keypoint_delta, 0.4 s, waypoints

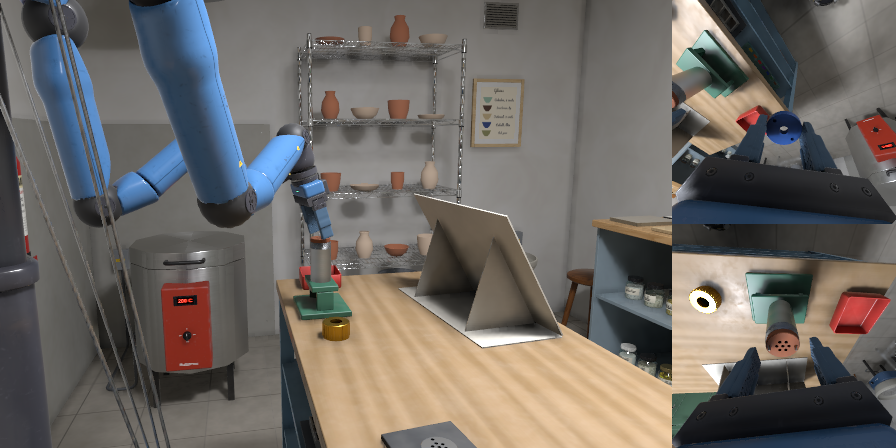R -39 217 1192, 27 96 12, -41 0 91, 70. L -247 187 1285, 22 96 18, -83 8 55, 46. Base. Camera 414, 0 17 99, 100 1 0

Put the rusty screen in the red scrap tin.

R500513499500500501499500501 L500500500508499494492501505 B500500500
